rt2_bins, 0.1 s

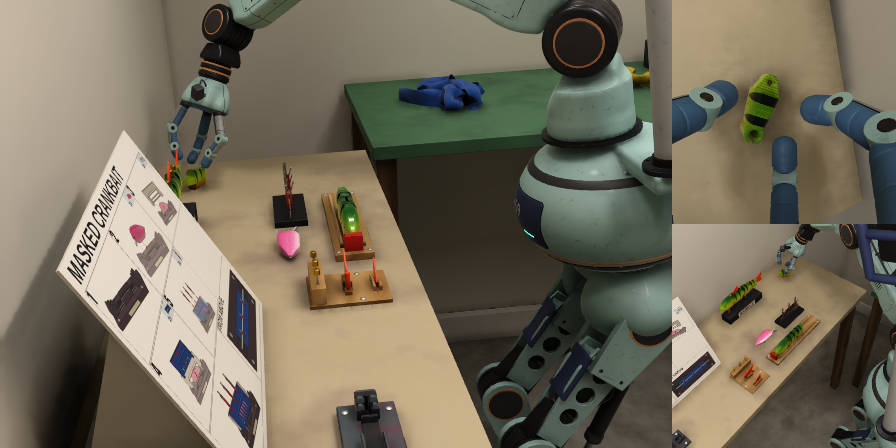R 653 -206 903, 37 28 -89, 74 -66 9, 39, tips 0 -41 147, 18 11 147, -18 11 147. Base. Camera 478 1419 1398, -5 -93 -38, -100 8 -6

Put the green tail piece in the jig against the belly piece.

0 128 128 122 128 128 128 185 128 128 128 128 128 128 128 128 128 128 128 128
